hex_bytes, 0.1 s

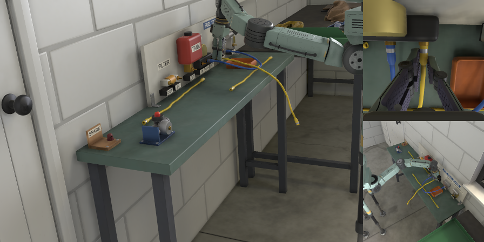R 123 478 2094, -18 98 10, 45 -1 89, 12. Base. Camera 1361, -3 35 94, 100 9 0

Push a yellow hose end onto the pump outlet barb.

800800800800800800BB67FB7FF7FF
